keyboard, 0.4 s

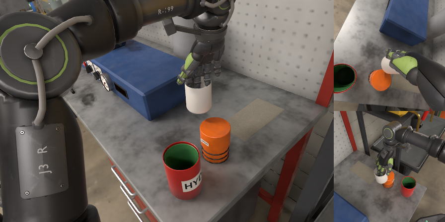R 44 295 438, 8 90 -44, -21 44 87, 21, tips 57 86 77, 31 120 98, 6 126 104, -18 114 102, -47 107 83. Camera 539, -9 62 78, 99 14 0

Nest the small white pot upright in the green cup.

> a4 r12 s54 i2 q15 z11 thumb 8 -6 3 index 2 9 -7 middle 0 5 -5 ring -5 18 -13 little 0 -2 2
